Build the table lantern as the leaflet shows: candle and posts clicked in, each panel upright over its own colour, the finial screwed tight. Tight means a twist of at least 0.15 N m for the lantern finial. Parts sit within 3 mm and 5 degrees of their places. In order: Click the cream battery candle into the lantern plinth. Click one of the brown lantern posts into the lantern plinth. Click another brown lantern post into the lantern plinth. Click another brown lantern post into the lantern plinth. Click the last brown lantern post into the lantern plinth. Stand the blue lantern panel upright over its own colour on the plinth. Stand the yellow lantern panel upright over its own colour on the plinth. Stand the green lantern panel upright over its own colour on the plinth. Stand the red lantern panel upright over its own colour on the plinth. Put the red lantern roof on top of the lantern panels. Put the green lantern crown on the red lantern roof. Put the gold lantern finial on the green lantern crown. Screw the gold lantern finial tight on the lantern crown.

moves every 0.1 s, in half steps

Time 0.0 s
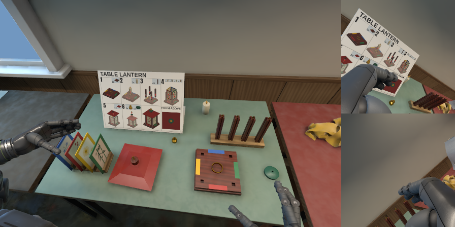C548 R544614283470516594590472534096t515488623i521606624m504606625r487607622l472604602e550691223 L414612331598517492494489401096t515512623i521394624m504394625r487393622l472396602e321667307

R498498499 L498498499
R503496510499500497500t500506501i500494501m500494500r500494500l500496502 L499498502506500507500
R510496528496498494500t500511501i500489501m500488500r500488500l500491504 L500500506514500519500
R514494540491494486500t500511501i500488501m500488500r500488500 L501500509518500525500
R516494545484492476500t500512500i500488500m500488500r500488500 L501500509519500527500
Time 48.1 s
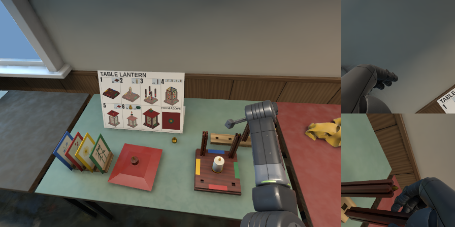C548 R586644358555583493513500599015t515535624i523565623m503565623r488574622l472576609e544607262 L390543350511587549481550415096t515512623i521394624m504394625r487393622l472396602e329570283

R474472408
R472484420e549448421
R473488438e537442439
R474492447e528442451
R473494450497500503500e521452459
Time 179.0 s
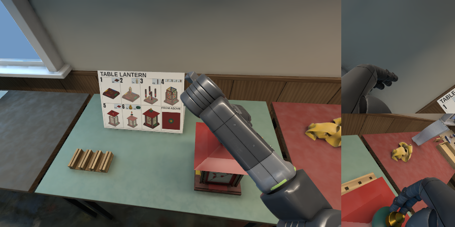C548 R538615332500600500595500532019t515530624i524564626m506564625r490543556l478542551e553587259 L390543350510587549481550415096t515512623i521394624m504394625r487393622l472396602e329570283

R498498499500482500500t500499500i500501500m501501500
R498498499500464500500t500499500i500501500m500502500
R497498497500444500500t501499500i500502500m500502500
R498496495500424500500t500498500i500503500m500502500
R500496496500410500500t500496500i500505500m500504500r500499502l500499501
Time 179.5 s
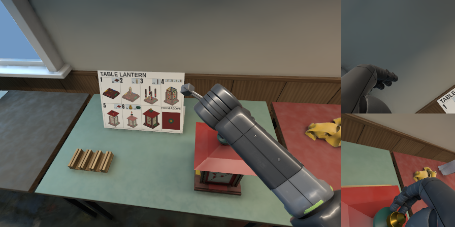C548 R538616332500600499568500574025t515527625i524567626m506568625r490543556l478542551e558579247 L390543350511587549481550415096t515512623i521394624m504394625r487393622l472396602e329570283

R500496496499402502500i500503500r500499504l501497503
R500496496501406503500i499502500m500502500r500497505l501498505
R501494496504414501500m500499500r500499506l500499503
R501496498502418501500m500499500l500500502
R500498500500422500500r500501503l500500502
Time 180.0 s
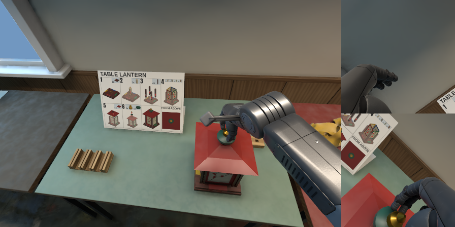C548 R538616332501600499492501600030t515524625i524570626m506569625r490541563l478539556e560563233 L390543350510587549481550415096t515512623i521394624m504394625r487393622l472396602e329570283

R502496501502422501500r500500502
R501496498501420503500r500500502
R501498498500414500500l500500502
R498498499500408500500i500499500r500499501
R498498499500404500500
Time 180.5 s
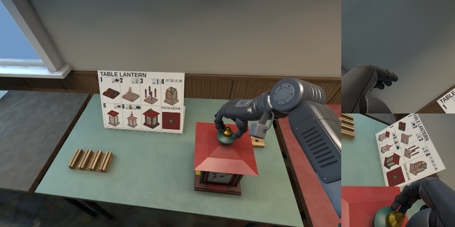C548 R538615332500600500423500564030t515524625i523569626m506569625r490540566l478539559e559572241 L390543350510587549481550415096t515512623i521394624m504394625r487393622l472396602e329570283

R498498499500404500500l501500501
R498498499500402500500e462558605
R498498499498410499500
R496496499499428497500
R497498497499452497500
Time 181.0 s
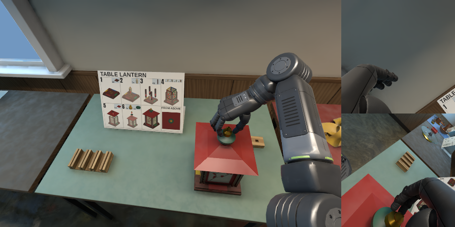C548 R538615333499600501400499492030t515524625i523569626m506569625r490540566l479539559e550585264 L390543350510587549481550415096t515512623i521394624m504394625r487393622l472396602e329570283

R500496496499478497500
R500498496499494497500
hold
R499498497
Rt500505500i500494500m500495500
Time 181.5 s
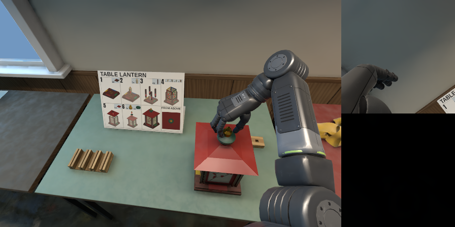C548 R539615332500600500401500487030t515524625i523569626m506569625r490540566l479539559e548585267 L390543350510587549481550415096t515512623i521394624m504394625r487393622l472396602e329570283

R497498497500504500500t500506500
R497498497500510500500t500506500m500495500
R500498496500516500500t500504499i500497499m500499499
R500498496500534500500t502514495i499492497m500495497r500501498l500500498
R500498496501566498500t503522492i498488496m499490496r500500497
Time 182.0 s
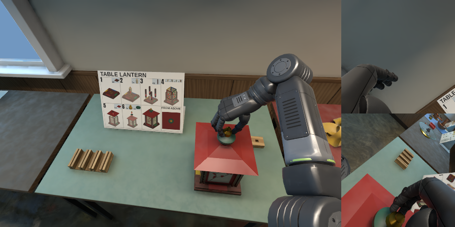C548 R538616332500600499400500508020t514529624i524564626m506565625r490540565l479539558e551585263 L390543350510587549481550415096t515512623i521394624m504394625r487393622l472396602e329570283

R500498496501590498500t504525490i498486495m499488495l501500497
R498496495502600501500t505529488i497483494m499486494r500500497
R497496497502602501500r500500497l501501498
R497496497502600501500r500500497l500500498
R497496497502594501500t504527489r500500497l500500498e506432436
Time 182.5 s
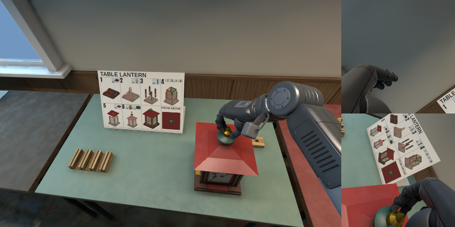C548 R539616332500600499444501583018t515531624i524564625m505564624r490540561l479539555e560569238 L390543350510587549481550415096t515512623i521394624m504394625r487393622l472396602e329570283

R496496499502588501500t503526490i498484494m500488495l500500498
R496496499502582501500t503524491i498485495m500489496r500501497l500501498
R494496498501580498500t502522492i498486495m500490496l500501498
R494496498501580498500t502521493i498488496m500491497
R496496500500580500500t502519493r499501499l500501499
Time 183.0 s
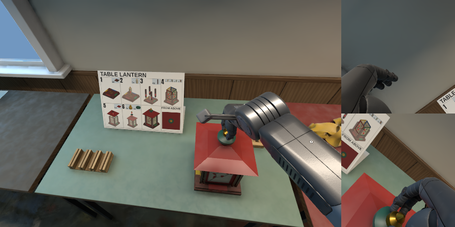C548 R538616332500600499516501599018t514531624i524564625m506564625r491541557l479540552e559561233 L390543350510587549481550415096t515512623i521394624m504394625r487393622l472396602e329570283

R496498500500588500500t503519494i498489497m500492497r499501499l500501499
R496496500501596498500t503518494
R497496501501602498500t503519493r500501499l500501499e484612588
R497498501500602500500
R496496500500582500500e466578585
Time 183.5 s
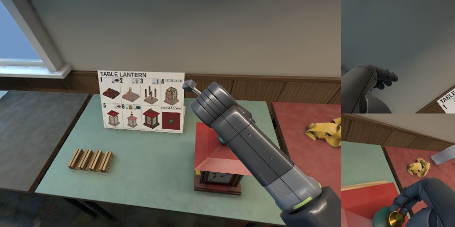C548 R538616332499600501587501550019t514530624i524564625m506564625r490542556l478542551e556583250 L390543350510587549481550415096t515512623i521394624m504394625r487393622l472396602e329569283

R496496500499560497500t503521493i498488496m500491496r500501499
R496496499498532499500
hold
R497498497498502499500
Rt504519494i498489496m500492497
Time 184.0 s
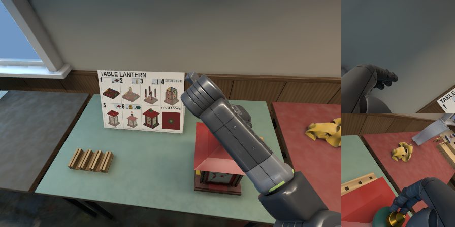C548 R538616332500600500595500531018t514530624i524563625m506564624r490543556l478542551e552589259 L390543350510587549481550415096t515512623i521394624m504394625r487393622l472396602e329570283

R496496499
Rt503515496i498492498m500494498
R496496499500494500500t501506499i499497499m500498499
R496496499500488500500t500499500i500501500m500501500
R496496499500472500500m500501500
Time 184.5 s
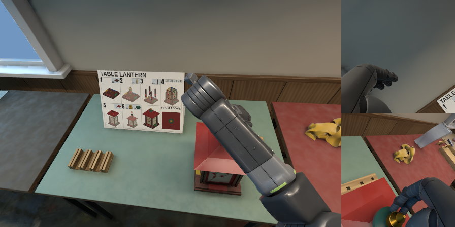C548 R538616332500600500593500538021t514529624i524565625m505566625r490543556l478542551e553589258 L390543350510587549481550415096t515512623i521394624m504394625r487393622l472396602e329570283

R496496499500452500500t500498500i500501500m500501500
R500496496500432500500t500498500i500502500m500502500
R500496496500414500500t500497500i500503500m500503500
R498496495499406502500
R498496495501404503500m500500499
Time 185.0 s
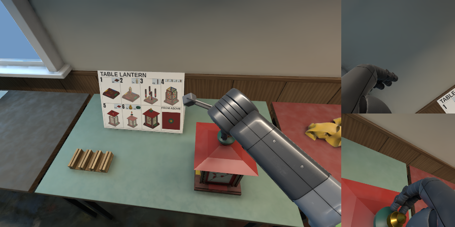C548 R537616332500600498544501590028t514525624i524568625m505569625r490543556l478542551e559571240 L390543350510587549481550415096t515512623i521394624m504394625r487393622l472396602e329570283

R499496497501410503500i500502500m501500500r500499504l500498504
R501496498502420501500t501499500l500499503
R503496499502422501500r500498507l501498506
R503496499501422503500
R502498501501424503500r500500504l500500503
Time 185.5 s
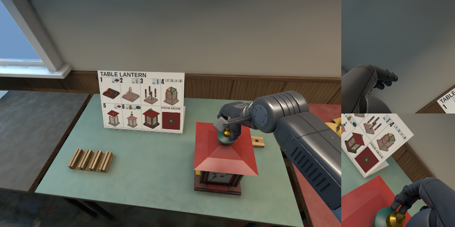C548 R538615332500600499470501595029t515525624i524569625m506569625r490540563l479540557e559562233 L390543350510587549481550415096t515512623i521394624m504394625r487393622l472396602e329570283

R500498500500418500500r500500502l500500502
R498496499500412500500r500500502l500500502
R498496499500406500500r500500502l501499502
R498498499500404500500r500500502e480576587
R498500499500404500500
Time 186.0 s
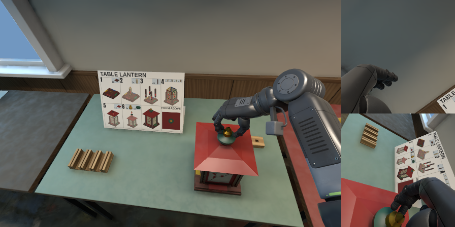C548 R538615332499600500409499542029t515525624i524569625m506569625r490541566l479539559e558578247 L390543350510587549481550415096t515512623i521394624m504394625r487393622l472396602e329570283

R498498499501404498500
R499498497499420497500
R497498497499440497500
R498498495499466497500
hold
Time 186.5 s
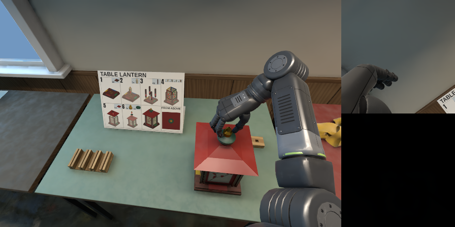C548 R538615332499600501401499487029t515525624i524569625m506569625r490541566l479539559e549586267 L390543350510587549481550415096t515512623i521394624m504394625r487393622l472396602e329570283

R500496496498498499500
R499498497498500499500
hold
hold
hold
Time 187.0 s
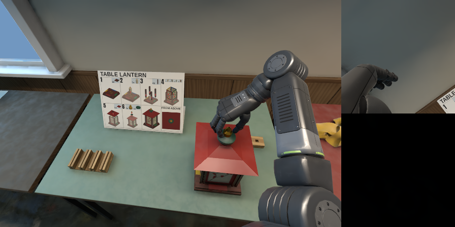C548 R538616332500600500401500487029t515525624i524569625m506569625r490541566l479539559e548586267 L390543350510587549481550415096t515512623i521394624m504394625r487393622l472396602e329570283

R499496497500504500500t500503500i500496500m500496500
R499496497500508500500t500504500i500495500
R499498497501514498500i500495500m500495500
R497498497501524498500t500503500i500496500m500496500
R500498496500554500500t500503500i499500500m500500501
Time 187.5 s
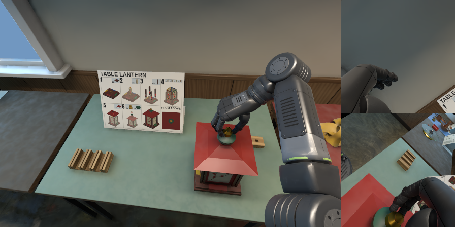C548 R538616333500600500400500503022t515528624i524565626m506564625r490541566l479539559e550586264 L390543350510587549481550415096t515512623i521394624m504394625r487393622l472396602e329570283

R500498496502586501500t501505499i499497499m500498499
R500496496502600501500t502519494i498490497m499491496r500500497l500500498
R498496495502602501500t504529488i497482494m499484492
R495496496502598501500t504530487i497482493m499484492l501500497
R494496498502594501500t504530488i497482494m500484493r500500497e508422432
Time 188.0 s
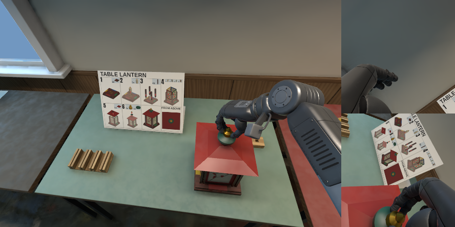C548 R539616332500600499440501580018t514531623i523564625m506563624r490541563l479539557e560570239 L390543350510587549481550415096t515512623i521394624m504394625r487393622l472396602e329570283

R494494498502588501500t504529488l501501497
R496494499502582501500t504528489i498484495m500486494r500500497
R496496499502576501500t504526490i498486495m499487494r500500497l500500498
R494496498501578498500t504522492i498488496m499489495l500500498
R494496498501578498500t504519494i498489497m499490497r500501497l500500498
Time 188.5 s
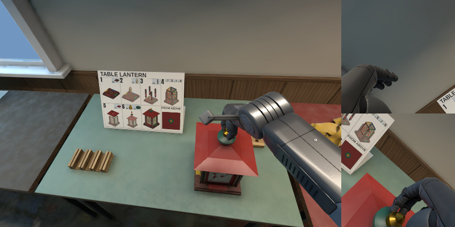C548 R538616332500600499510501599018t514530624i524563625m506563625r490540559l479540553e559560233 L390543350510587549481550415096t515512623i521394624m504394625r487393622l472396602e329570283

R496496500501584498500t504516495i499491497m500492497l500501498
R496496500500594500500t504515496
R496498500503602499500t504513496i499492497r499501498l500501499e491624581
R497498501501604498500i498492498m500492497l500501499
R495496502500592500500t503515496i498491498r499501499
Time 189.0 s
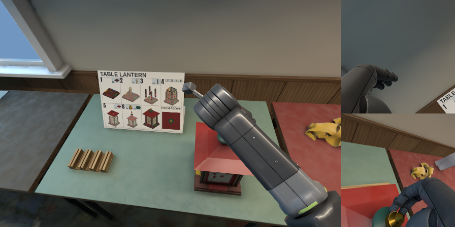C548 R538616332499600500583500556019t515529624i524564625m506563625r490542556l478541551e557582248 L390543350510587549481550415096t515512623i521394624m504394625r487393622l472396602e329570283

R496496500498570499500t503518494i498490497m499491496r500501499e462562578
R496496499499544497500t503520494e477520547
R496496499499518497500t504519494
Rt504518494
hold
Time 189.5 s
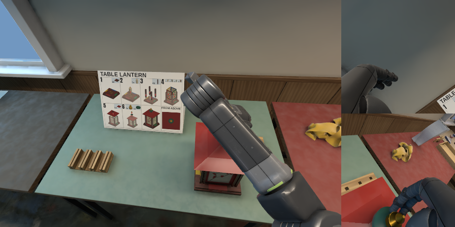C548 R538616332500600500595500532018t514530624i524563625m506563625r490543556l478541551e552590259 L390543350510587549481550415096t515512623i521394624m504394625r487393622l472396602e329570283

hold
R496496499500496500500t502509498i499495499m500496499
R496496499500488500500t499500500i500499500m500499500
R496496499500470500500t500499500i500501500m500501500
R497496497500450500500t500498500i500501500m500502500
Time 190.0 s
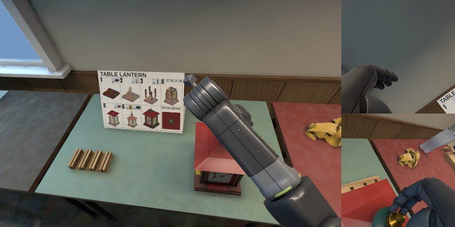C548 R538616332500600500588500547022t514528624i524565626m505565626r490543556l478541551e554588256 L390543350510587549481550415096t515512623i521394624m504394625r487393622l472396602e329570283

R497498497500430500500t500498500i500502500
R498496495500412500500t500497500i500503500m500502500
R498496495499404502500t500497500i500503500m500503500
R498494495501406503500t500498500e507404429
R501496498501412503500
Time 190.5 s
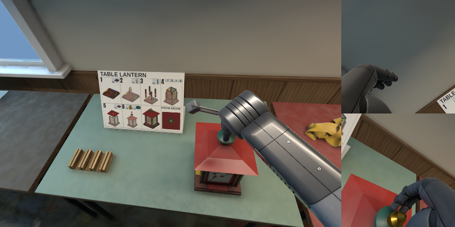C548 R537616332500600499526501596029t514525624i524568626m505569626r490543556l478541551e560565236 L390543350510587549481550415096t515512623i521394624m504394625r487393622l472396602e329570283

R503496499502418501500m500500499
R503498499502424501500i500501499r500499502l500499501
R503496499502424501500r500497503l501497503
R500496500501422503500t501500500i500501500m501501500r500498506l500498505
R500498500499418502500r500499504l500499503
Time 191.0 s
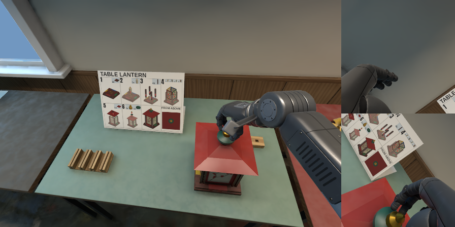C548 R538616332500600499456500590030t515525624i524569625m506569625r490540560l478539555e560564234 L390543350510587549481550415096t515512623i521394624m504394625r487393622l472396602e329570283

R498498499500412500500r500500503l500500502
R498498499502406501500r500500502l500501503
R498498499500404500500r500500502
R498498499500402500500r500500502
R498498499499406497500r500500502l501500501
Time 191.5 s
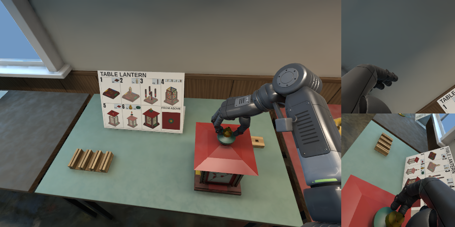C548 R538616332499600501403499524030t515525624i524569626m506569625r490540564l478540558e555582253 L390543350510587549481550415096t515512623i521394624m504394625r487393622l472396602e329570283

R499498497499422497500r500500502
R497498497499442497500r500500502l501499501
R498496495499468497500
R500496496
hold
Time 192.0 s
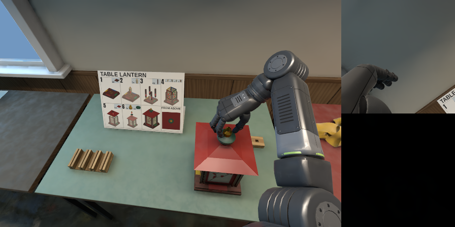C548 R538615332499600500401499488030t515525624i524569626m506569625r490540566l479539559e548586267 L390543350510587549481550415096t515512623i521394624m504394625r487393622l472396602e329569283

hold
R499498497498502499500t500501501i500497500m500499501
R499498497500506500500t500504501i500494500m500496501
R497498497501514498500t500504500m500495500
R497498497501526498500t500506500i500495500m500494500
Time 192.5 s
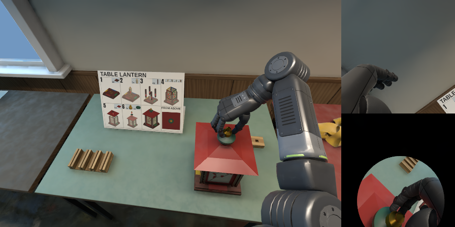C548 R538616332500600500400500495023t515528625i524565626m506566626r490540566l479539559e549586266 L390543350510587549481550415096t515512623i521394624m504394625r487393622l472396602e329570283

R500498496500556500500t500508497i499496498m500497498
R500498496500586500500t502517495i498492497m500493497r500500497l500500498
R500496496502600501500t503525490i497487495m499489494
R497494497502602501500t504527489i497485495m499487494r500500497l501500497
R495494496502598501500t505530487i497483494m499485493r500500497e522410414
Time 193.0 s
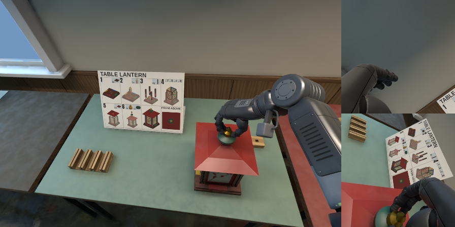C548 R539616332501600499427501569018t514532623i524564625m506565624r490540563l479539557e559575244 L390543350510587549481550415096t515512623i521394624m504394625r487393622l472396602e329570283

R494494498502596501500t505531487i497481493m500484493r500500497l501501498
R496494499502588501500t505530488i498482494m500485494l500500498
R496496499503580499500t505528488i498483494m500486494r500500497l500500498
R496496499503576499500t505526490i498486495m499488495l500500498
R494496498502576501500t504523492i497489496m499490496r500501497l500501498
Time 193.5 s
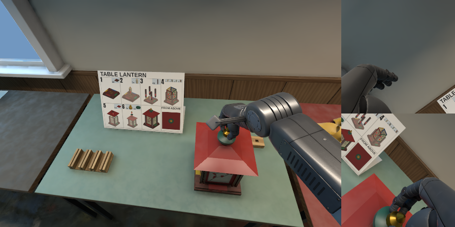C548 R538616332500600499496501600017t514531624i525563625m506564625r490540559l479540554e559560232 L390543350510587549481550415096t515512623i521394624m504394625r487393622l472396602e329570283

R494496500500578500500t504520494i497490497m499491497l500501498
R496496500500584500500t504516495i498491497m500492497
R497496501500592500500m500493497r499501499l500501499
R497496501501596498500t504514495i499491497l500501499
R497496501501598498500t503515495r499501499
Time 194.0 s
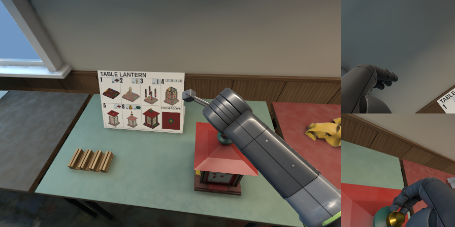C548 R538616332500600500570500572018t514530624i524563625m506564625r490541557l478541552e559575243 L390543350510587549481550415096t515512623i521394624m504394625r487393622l472396602e329570283

R496496500500592500500t504519494i498490497m500492497r500502499l500501499e461614597
R496496499498572499500t504523492i497488496m500490496
R496496499498546499500t505525491i497487496m500489496e476524549
R497496497498524499500t505525491
Ri498486496
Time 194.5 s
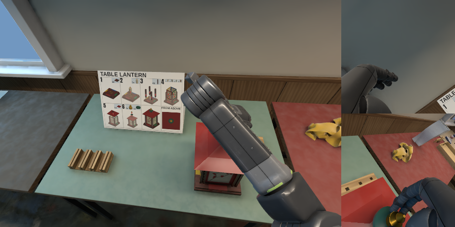C548 R538616332500600500595500532018t515531624i524564625m506564625r490543556l478542551e552590259 L390543350510587549481550415096t515512623i521394624m504394625r487393622l472396602e329570283

Rt504523492i498487496
Rt503515495i498490497m500493497
Rt503513496i498492497m500494498
Rt502512497i499492498m500495498
R494496498i499493498
hold
R494496498i498492497
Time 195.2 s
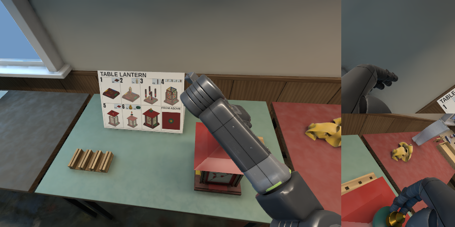C548 R538616332500600500595500532019t515530624i524564626m506564625r490543556l478542551e552591259 L390543350510587549481550415096t515512623i521394624m504394625r487393622l472396602e329570283

Rt502511497i499493498
Rt502512497i499492498
Rt502511497
R496496499500496500500t501505499i499497499m500498499
R496496499500490500500t500499500i499500500m500501500
R496496499500474500500i499501500m500501500
R497496497500454500500t500498500i500502500m500502500
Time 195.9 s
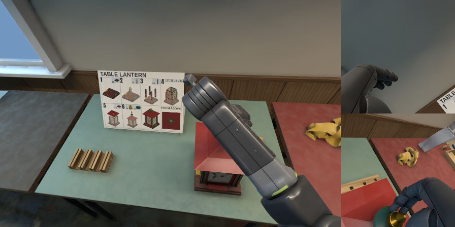C548 R537616332500600499589500545022t515529624i524566626m505567626r490543556l478542551e553589257 L390543350510587549481550415096t515512623i521394624m504394625r487393622l472396602e329570283

R500496496500432500500t500497500i500502500m500502500
R500498496500416500500t500496500i500504500m500503500
R498496495501406503500i500503500
R498496495501404503500m500501500r500499502l500499501e510392422
R499494497502412501500t500499500m501500500r500498506l501498505
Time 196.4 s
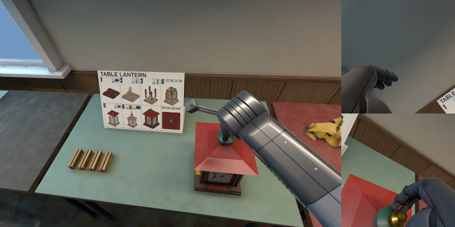C548 R537616332500600499530501595030t515525624i524570626m505570626r490542557l478542551e560566237 L390543350511587549481550415096t515512623i521394624m504394625r487393622l472396602e329570283

R503494499502418501500r500499505l500498504
R503498499501422503500r500499503
R502498501501424503500r500500502l500500502
R502498501502422501500r500500502
R501496498500418500500r500500502
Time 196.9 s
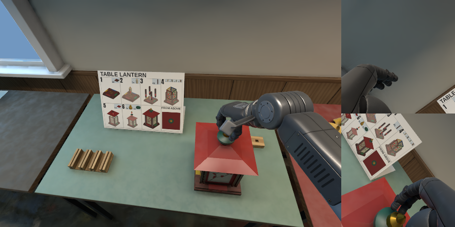C548 R538616332500600500458500591030t515525624i524570626m506570626r490541562l478540556e560563234 L390543350510587549481550415096t515512623i521394624m504394625r487393622l472396602e329570283

R501496498500412500500r500500502l500500502
R498498499500406500500r500500502
R498498499500404500500r500500502
R498498499500404500500l501500501
R498500499500404500500r500499501
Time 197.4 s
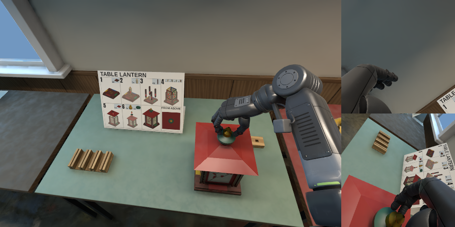C548 R538616332499600501404499526030t514525624i524570626m506569626r490541565l478540558e556582252 L390543350510587549481550415096t515512623i521394624m504394625r487393622l472396602e329570283

R498498499498418499500r500499501
R496496499499438497500l500499501
R497496497499462497500
hold
R500498496499498497500
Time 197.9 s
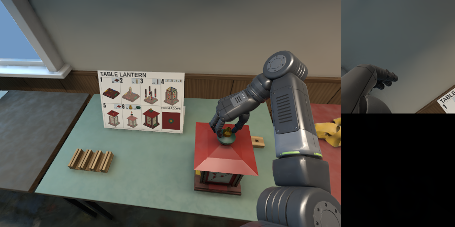C548 R538616333499600500401499487030t515525624i524570626m506569626r490540566l478539559e548587267 L390543350510587549481550415096t515512623i521394624m504394625r487393622l472396602e329570283

hold
hold
hold
R499498497
hold
hold
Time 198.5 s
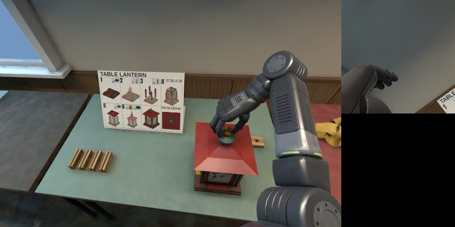C548 R538616332500600500401500487030t514525624i524570626m506569626r490540566l478539559e548587268 L390543350510587549481550415096t515512623i521394624m504394625r487393622l472396602e329570283

hold
R499496497500502500500t500504500i500494500m500496500
R499496497500506500500t500505500i500493500m500494500
R499498497500514500500
R500498496500526500500t501501499i500498499m500499499
R500498496501556498500t502513496i499492497m500495497r500500499l501500499e533484438
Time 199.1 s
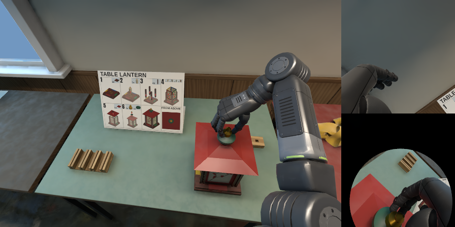C548 R538616332500600500400500498022t514528624i524565626m506565626r490540566l478539559e550587265 L390543350510587549481550415096t515512623i521394624m504394625r487393622l472396602e329570283

R500498496501586498500t503524492i498487496m499489495r500500497l501500497
R498496495502600501500t504532487i497483494m499485493
R498496495502602501500t504531486i497482493m499484493r500500497
R497496497502600501500t505531486i497481493m500484493r500500497l501501498
R494496498502596501500t505528488i497482494m500485494l501501498e508422432
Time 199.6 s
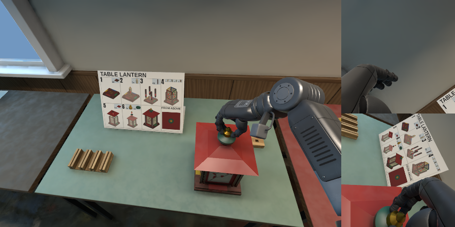C548 R539616332501600499434501575017t514532623i525563625m506564624r490540562l479539556e560570239 L390543350510587549481550415096t515512623i521394624m504394625r487393622l472396602e329570283

R494496498502588501500t505527489i497484494r500500497l500501498
R496496499502580501500t505524491i497486495m499487495r500500497l500500498
R496496499502576501500t505521493i497488496m499490496l500500498
R496496499501576498500t505518494i497490497m500491497r500501497l500501498
R496498499500576500500t504515495i498491497m500492497l500501498
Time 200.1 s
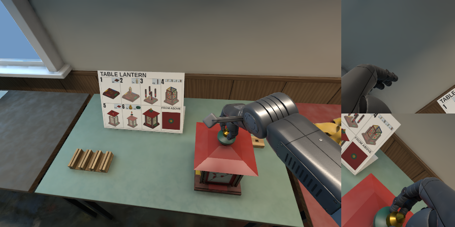C548 R538616332500600499503501600018t514531624i524563625m506564625r490540558l479540553e559560233 L390543350510587549481550415096t515512623i521394624m504394625r487393622l472396602e329570283

R496498500500580500500t504514496m500493497
R496498500500588500500i498491497r499501499l500501499
R496498500501596498500t504518495i498489497m500491497r499502499
R496498500501598498500t505521493i498488497m500490497
R496496500500592500500t505523492i498488496m500490496
